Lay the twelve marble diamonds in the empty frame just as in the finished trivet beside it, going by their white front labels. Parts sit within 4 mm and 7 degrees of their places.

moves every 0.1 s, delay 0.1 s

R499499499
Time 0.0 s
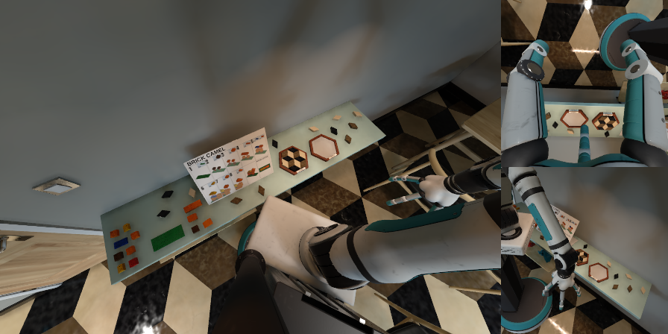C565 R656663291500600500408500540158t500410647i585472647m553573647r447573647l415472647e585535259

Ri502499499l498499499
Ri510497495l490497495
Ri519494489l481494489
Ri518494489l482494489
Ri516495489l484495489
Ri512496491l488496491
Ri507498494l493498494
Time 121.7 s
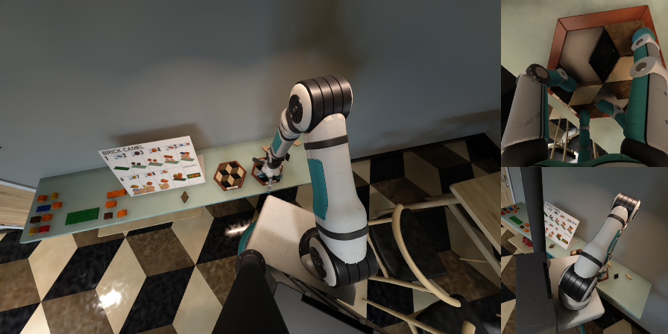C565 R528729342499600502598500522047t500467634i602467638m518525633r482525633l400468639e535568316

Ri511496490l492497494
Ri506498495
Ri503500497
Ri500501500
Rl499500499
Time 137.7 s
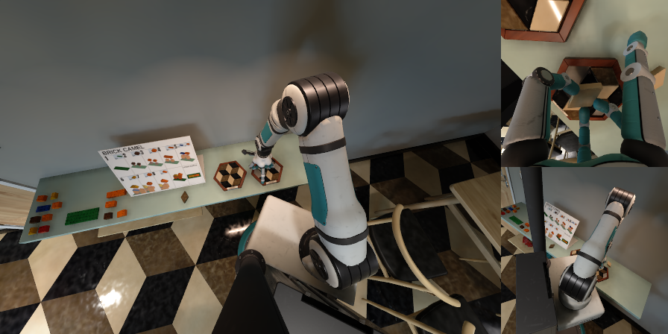C565 R514719350500600500595500532031t500474633i596469643m513518634r486519633l410471645e530563311

R491500491
R498499496499502501500
hold
hold
R500504500501499500500
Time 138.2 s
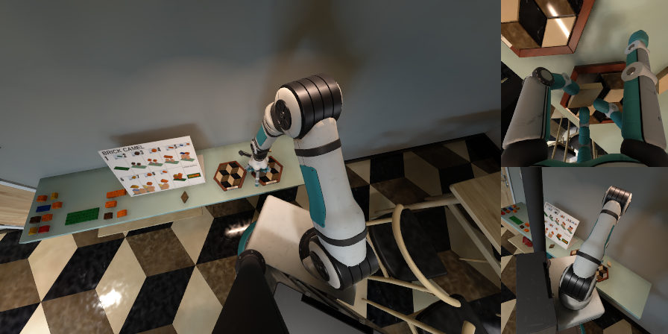C565 R510720347499600499597501524031t500474633i597469642m513518634r486519633l411471645e527563310

R500509500501499499500
R500512500
R501512500
R501512499
R501511498
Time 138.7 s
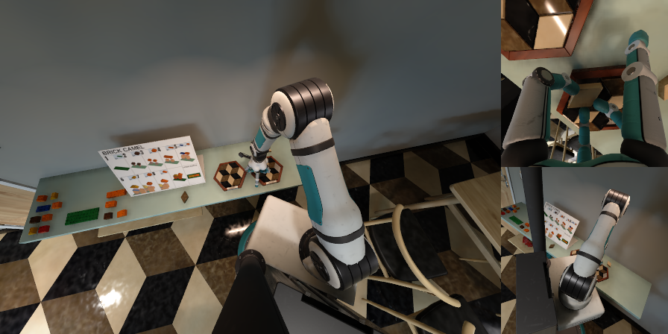C565 R510725347500600500597500524031t500474633i597469642m513518634r486519633l411471645e526567312

R500508498
R500506499
R500503500
Rt500510493m495491494r506492494
Rt500504498i501500500m498497498r502497498
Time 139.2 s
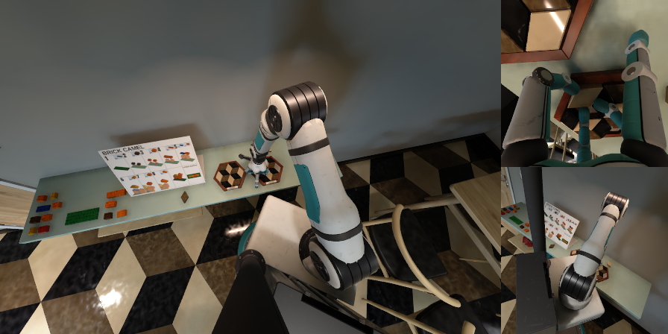C565 R510729347500600500597500524031t500474633i597469642m513518634r486518633l411471645e525571314

Rt500499500m500501500r500501500
R501499499r499501500
Rt500498500m501501500
Rt500497500i504498497m503504500r498503500l493498497
Rt500495499i510497493m505506499r496505499l485495491
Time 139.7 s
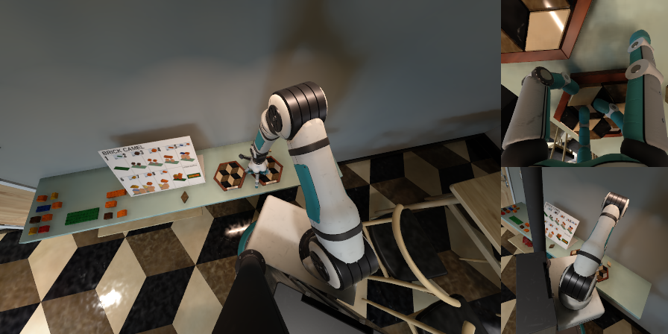C565 R510729348500600500597500524034t500473634i597469642m514519634r486519633l410471645e525571314

Rt500494500i510497493m505507499r496506500l482494489
Rt500497499i509497493l485495489
Rt500499500i506498495l490497492
Rm501501500l494498495
Ri504498496
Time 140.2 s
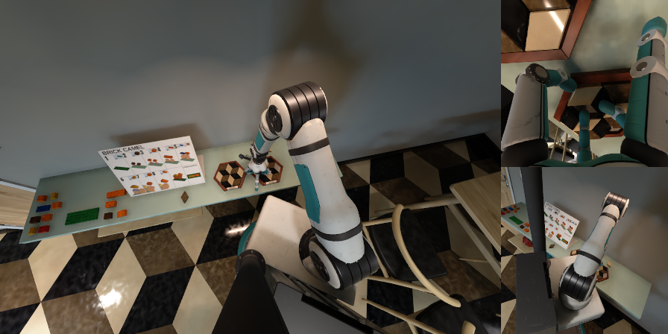C565 R510729348500600500597500524048t500468633i609465633m519526633r482525633l390464632e525571314

hold
Rl499500499
Ri503499498
Rt500498502m501501502r499502502
R501493498t500495506i502500498m503504506r497505506
R499486498i501500499l498499498
R492480494
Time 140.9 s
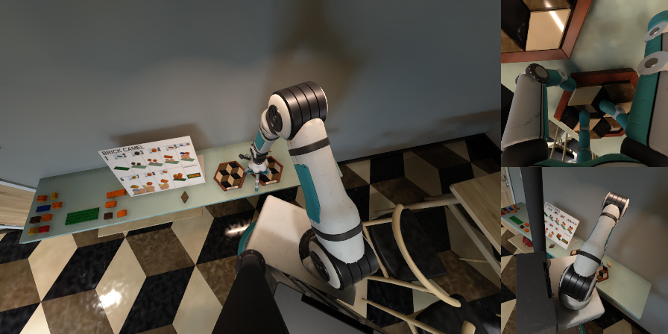C565 R510729347500600500597500524050t500467634i612463630m520527634r481526634l389464631e525570314

R483478489r499501501
R470481482l499500499
R459486477500499500500
R451490472500496500500
R448491469500491501500
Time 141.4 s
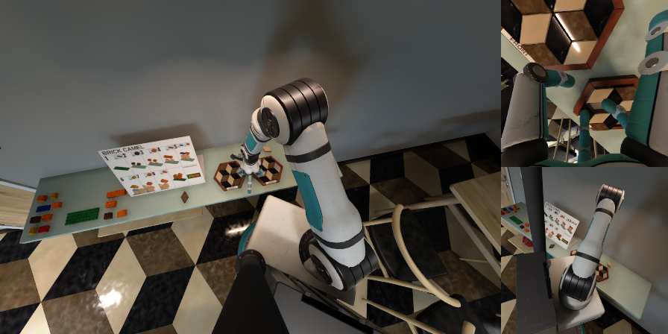C565 R498719341500600500597500525058t500463639i613463629m522530639r478530639l388464630e519563305

R446493468500483501500
R445494469500475500500l498499498
R445495470500472500500
R445495471499472501500
R444497474499472501500
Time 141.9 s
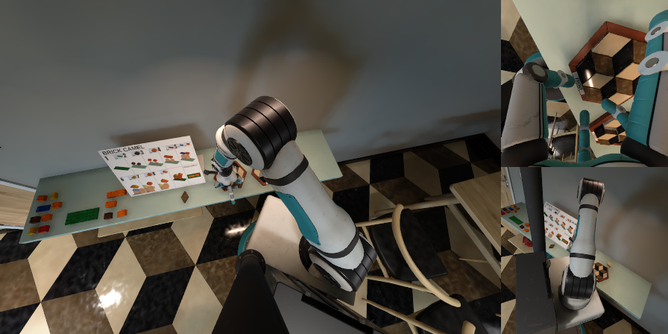C565 R469716325501600501583499556058t500463639i613463629m522530639r478530639l388464630e503563292

R442499478500471501500
R441503481500471500500
R440507484500472500500
R441509486499472501500
R443509487499472501500
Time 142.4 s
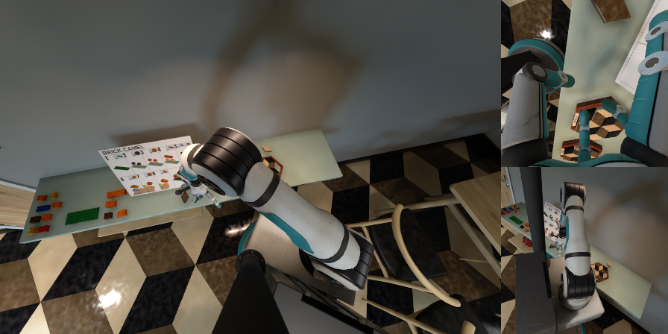C565 R437717314501600501542499591058t500463639i613463629m522530639r478530639l387463629e489572283

R449508489500473501500
R456506491500475501500
R467504494500481501500
R478502496500487501500
R489501498
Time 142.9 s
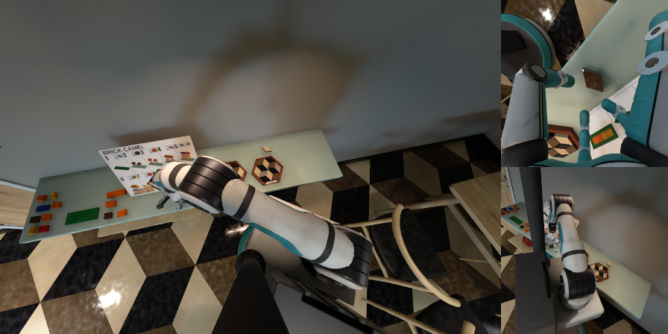C565 R412721309501600500497500600058t500463639i613463629m522530639r478530639l387463629e479587279

R497499500500498501500
hold
R502499500
R502501500
R502506500
